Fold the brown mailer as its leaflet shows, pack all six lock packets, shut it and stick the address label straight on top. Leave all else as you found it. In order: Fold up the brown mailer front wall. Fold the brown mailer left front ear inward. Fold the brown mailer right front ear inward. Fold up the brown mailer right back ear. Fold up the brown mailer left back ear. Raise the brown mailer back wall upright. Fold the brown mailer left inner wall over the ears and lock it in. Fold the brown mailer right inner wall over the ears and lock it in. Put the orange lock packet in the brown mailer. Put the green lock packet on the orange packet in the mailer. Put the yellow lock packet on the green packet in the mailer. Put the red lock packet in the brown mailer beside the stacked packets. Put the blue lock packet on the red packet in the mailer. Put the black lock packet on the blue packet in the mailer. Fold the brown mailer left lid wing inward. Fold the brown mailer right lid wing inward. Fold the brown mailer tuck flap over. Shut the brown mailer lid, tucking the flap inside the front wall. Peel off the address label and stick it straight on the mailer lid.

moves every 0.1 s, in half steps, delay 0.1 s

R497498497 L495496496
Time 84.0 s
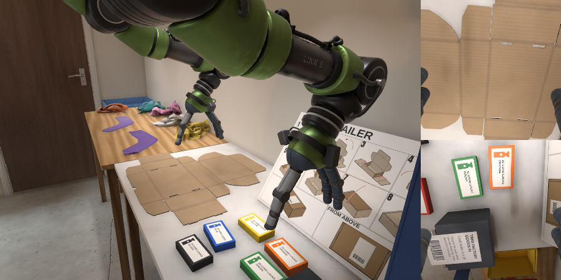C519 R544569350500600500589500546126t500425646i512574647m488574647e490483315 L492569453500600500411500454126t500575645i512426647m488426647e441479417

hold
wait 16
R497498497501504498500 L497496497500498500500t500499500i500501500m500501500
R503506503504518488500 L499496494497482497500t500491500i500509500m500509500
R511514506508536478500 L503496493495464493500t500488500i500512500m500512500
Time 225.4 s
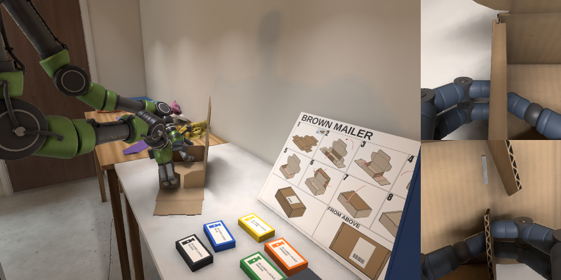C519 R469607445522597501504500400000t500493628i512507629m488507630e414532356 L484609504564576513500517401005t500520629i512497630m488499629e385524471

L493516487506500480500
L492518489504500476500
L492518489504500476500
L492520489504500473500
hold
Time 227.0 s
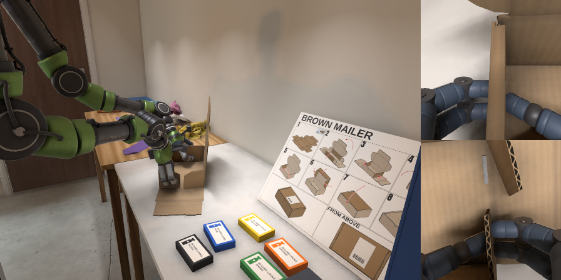C519 R469607445522597500505499400000t500493628i512507629m488508630e414532356 L483608504564576515501518402004t500519628i512497630m488499629e384525469

R507502479503480500500 L453516476503478497500
R511502475500472500500i500489494m500486491 L442518470503470497500
R516502470500466500500 L432518466503464497500
R517502469500460500500 L425518462503458497500
R517502469501458501500 L419518456501456499500
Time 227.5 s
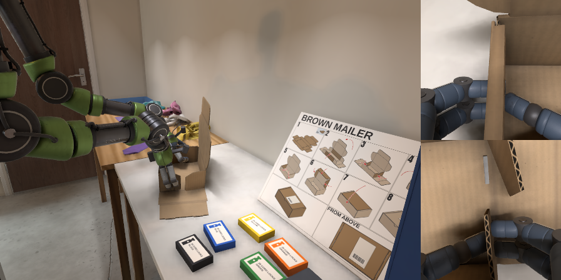C519 R470607441522597503519499402000t500493628i512507630m488508630e413532354 L476608501560576524516518403004t500519627i512497630m488499629e373529461

R517502472503456500500 L419516453503454497500
R516502476503458500500 L425514453503456497500
R516502482503462500500 L431516456503460497500
R514502486500468500500 L439516462503466497500
R510502490500474500500 L450516468504474496500
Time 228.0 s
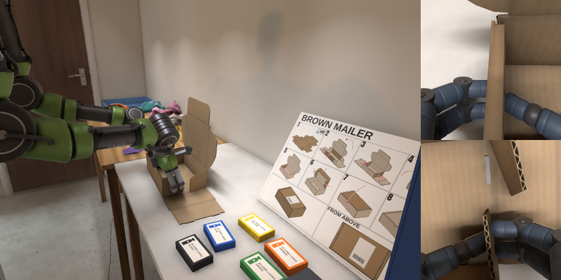C519 R473607435520597510546500411000t500493628i512507630m488508630e412532354 L462609494551576540543518412004t500518627i512496630m488499629e355532450

R507502493500482500500 L462516473506482494500
L475516480508490492500
R503504500 L484516487511496489500
L489516492511500489500
R501504501t500513491m500485490
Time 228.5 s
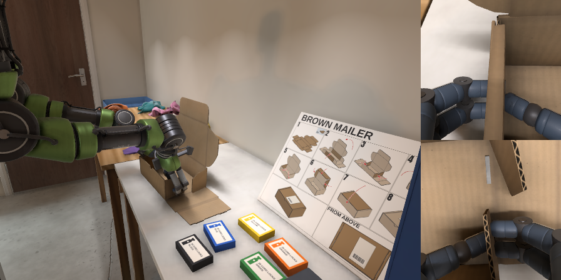C519 R475607434519597513557500418000t500493628i512507630m488508630e413532355 L457608491547575546554518417004t500518628i512496630m488499630e348532447

hold
L492518492
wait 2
R501502501t500507496i500494497m500492495
R501500501t500499500i500499500m500499500 L492520492
R501498499t500498500i500501500m500501500
R503498497t500497500i500503500m500503500
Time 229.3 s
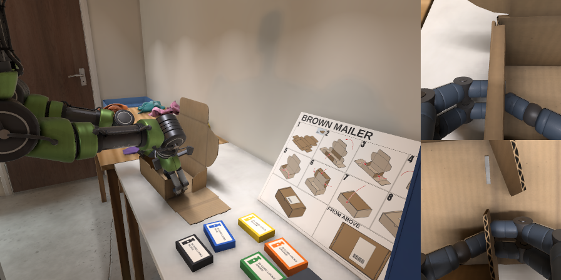C519 R475607434519597513557500418000t500492628i512507630m488508630e413532355 L456608491547575547554518418004t500518628i512497630m488499630e348532446

R506494494504498493500t500497500i500504500m500504500
R510490493510496484500t500492500i500509500m500508500
R516488493516498479500t500484500i500516500m500515500
R524490496517502475500t500477504i500521504m500522505
R535494507518506473500t500474515i500527515m500526516
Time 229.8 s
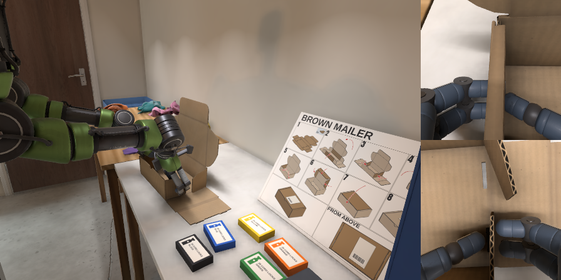C519 R477606433524596517558500418016t500483629i512516630m488517630e411532353 L456608491547575547554518418004t500518628i512497630m488499630e348532446

R545496517518506473500t500481516i500521516m500517514
R550498527516504476500t500489511
R547498535514502480500t500495504m500504503
R528498545510502484500i500501501
R504498555507500490500
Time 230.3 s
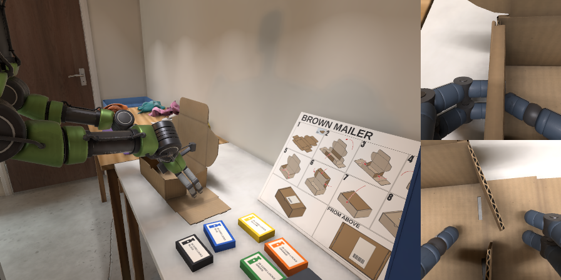C519 R485605437540588526555500417069t500456645i512544646m488541645e410532353 L456608491547575547554518418004t500518628i512497630m488499630e348532446

R482496555504500493500
R469492554
R466490545501500499500
R469488534501500499500
R476480510506500494500
